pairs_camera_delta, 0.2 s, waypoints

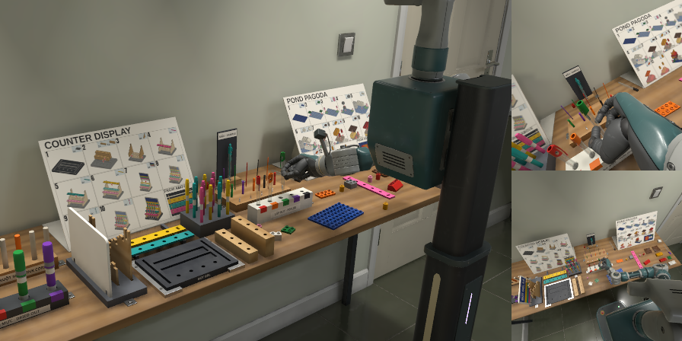R 75 13 1768, -87 46 20, 2 -38 92, 1, tips 18 35 106, 19 56 108, 6 45 63, -10 43 56, -22 41 51. Base. Camera 785, 4 -93 -37

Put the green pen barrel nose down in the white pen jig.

position x=-2 y=+7 z=+2 rotation rx=-1.0 ry=-0.5 rz=+1.2 grip=-1 thumb thumb_x=+1 thumb_y=+4 thumb_z=-2 index index_x=+1 index_y=-4 index_z=-2 middle middle_x=+0 middle_y=+0 middle_z=+1 ring ring_x=+0 ring_y=-1 ring_z=+1 little little_x=+0 little_y=+0 little_z=+0 | base forward=+0 left=+0 turn_left=+0.0
